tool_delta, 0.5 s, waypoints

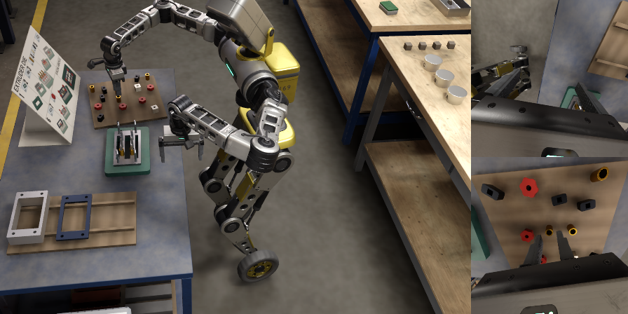R -409 1250 1606, 0 100 0, -45 0 89, 28. L -109 1140 1129, 0 100 0, -99 0 -14, 110. Base. Camera 1320, 4 71 71, 100 -6 0

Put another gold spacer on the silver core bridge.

R500499515500500500503
